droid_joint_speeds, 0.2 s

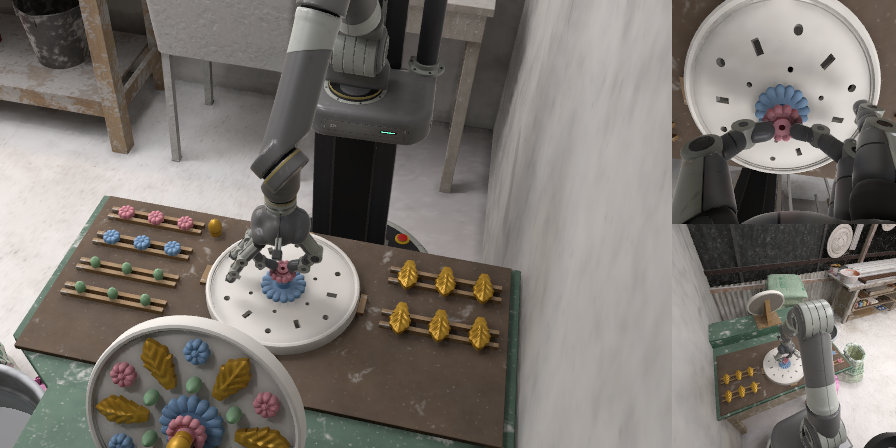R joints 3 27 -7 117 -6 43 60, 528 -77 857, -1 0 -100, 8 -100 0, 17, tips 0 -23 158, 30 98 175, 0 17 160, -30 102 174. Torso joints 714. Camera 1484 138 1959, -70 -8 -70, -16 99 4

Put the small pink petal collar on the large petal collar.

[0.00, 0.02, 0.00, 0.01, 0.01, -0.03, 0.00, 0.98, 0.000, 0.000, 0.000, 0.000, 0.000, 0.000, 0.000, 0.000, 0.000, 0.000, 0.000, 0.000, 0.000]
